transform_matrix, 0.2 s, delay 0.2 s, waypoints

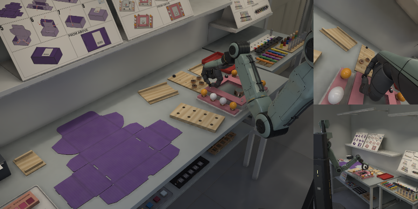R 359 -489 853, 1 -1 -100, 66 -75 2, 3, tips 23 39 129, 25 69 131, 8 53 79, -13 51 70. Base. Camera 459 813 1623, 11 -82 -57, -99 -12 -2
matrix: 0.748 0.663 0.014 0.359 0.663 -0.748 -0.013 -0.489 0.001 0.019 -1.000 0.853; gripper: 0.003; thumb: 0.023 0.039 0.129; index: 0.025 0.069 0.131; middle: 0.008 0.053 0.079; ring: -0.013 0.051 0.070
base: 0.000 0.000 0.000

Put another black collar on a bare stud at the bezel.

matrix: 0.748 0.663 0.014 0.359 0.663 -0.748 -0.014 -0.489 0.001 0.020 -1.000 0.845; gripper: 0.000; thumb: 0.023 0.042 0.127; index: 0.025 0.066 0.130
